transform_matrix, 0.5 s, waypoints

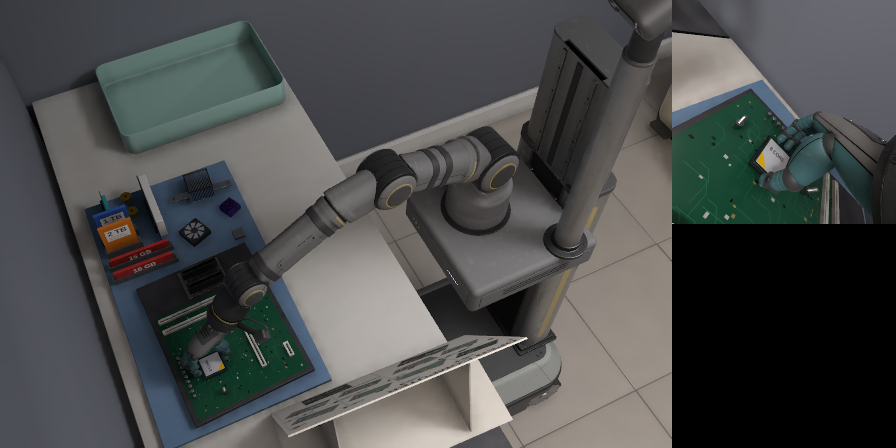R 700 79 44, 0 1 -100, 100 6 0, 45, tips 13 8 105, 20 66 106, 5 65 105. Base. Camera 729 776 1398, -23 -53 -81, -90 43 -2
matrix: -0.061 0.998 0.001 0.700 0.998 0.061 0.010 0.079 0.010 0.002 -1.000 0.044; gripper: 0.045; thumb: 0.013 0.008 0.105; index: 0.020 0.066 0.106; middle: 0.005 0.065 0.105
base: 0.000 0.000 0.000

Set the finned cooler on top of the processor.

matrix: -0.061 0.998 0.001 0.700 0.998 0.061 0.010 0.079 0.010 0.002 -1.000 0.057; gripper: 0.050; index: 0.020 0.070 0.106; middle: 0.004 0.071 0.105
